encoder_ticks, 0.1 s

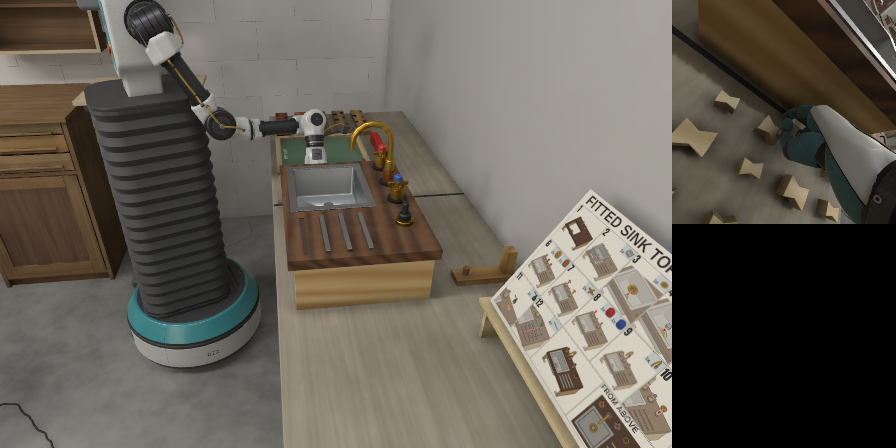R joints 21 9 66 -22 -95 105, 442 -394 19, 4 10 -99, -33 -94 -11, 0, tips 33 78 95, 29 110 122, 5 40 64, -10 38 58, -22 38 55. Torso joints 444. Base. Camera -177 -1703 786, 39 75 -54, 89 -46 1
2287,2146,2793,1799,968,3245,0,33,78,95,29,110,122,5,40,64,-10,38,58,-22,38,55,444,0,0,2048

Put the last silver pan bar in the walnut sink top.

2246,2143,2853,1799,945,3244,0,33,78,95,28,110,122,5,40,64,-10,38,59,-22,37,55,444,0,0,2048
